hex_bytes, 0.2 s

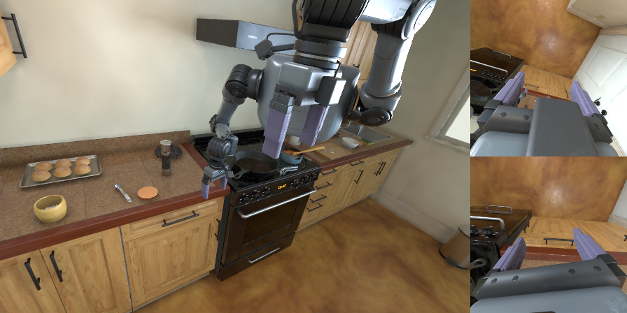R -12 588 763, 0 100 -1, -68 -1 -74, 94. L 116 143 340, -1 100 0, -76 -1 -66, 94. Base. Camera 1669, 6 47 88, 99 -13 0

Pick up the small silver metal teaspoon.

80080080080080080000080080080080080080000092D67D909
